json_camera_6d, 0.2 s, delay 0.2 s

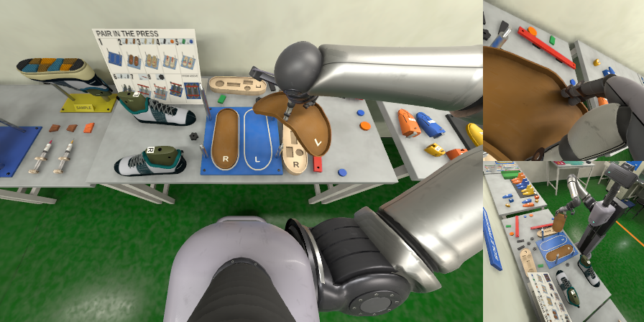R 148 -141 437, 2 39 92, 71 -65 27, 78, tips 13 -2 106, 20 88 105, 5 89 105, -9 33 55. Base. Head 0 66. Camera 1443, 0 -41 -91
{"arm": {"position": [0.148, -0.141, 0.437], "rotation": [-0.704, -0.648, 0.289, 0.710, -0.653, 0.265], "gripper": 0.078, "thumb": [0.013, -0.002, 0.106], "index": [0.020, 0.088, 0.105], "middle": [0.005, 0.089, 0.105], "ring": [-0.009, 0.033, 0.055]}, "base": [0.000, 0.000, 0.000], "head": [0.000, 1.151]}

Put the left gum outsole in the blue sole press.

{"arm": {"position": [0.095, -0.158, 0.497], "rotation": [-0.427, -0.829, 0.360, 0.904, -0.397, 0.158], "gripper": 0.081, "thumb": [0.015, -0.040, 0.084], "index": [0.019, 0.100, 0.099], "middle": [0.006, 0.121, 0.090], "ring": [-0.009, 0.033, 0.055]}, "base": [0.000, 0.000, 0.000], "head": [0.002, 1.150]}
